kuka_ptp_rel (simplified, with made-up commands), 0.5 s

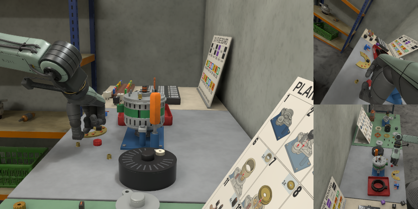R joints 46 3 80 40 -89 -99, 425 -168 30, 4 4 -100, 64 77 6, 7, tips 22 38 129, 24 75 131, 8 52 89, -13 48 79. Torso joints 817. Base. Camera 238 -950 323, 45 86 -25, 89 -46 2

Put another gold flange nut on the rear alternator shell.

PTP_REL {A1 0.13, A2 -0.02, A3 -0.66, A4 0.02, A5 -0.01, A6 -1.38}
GRIP(7.0)
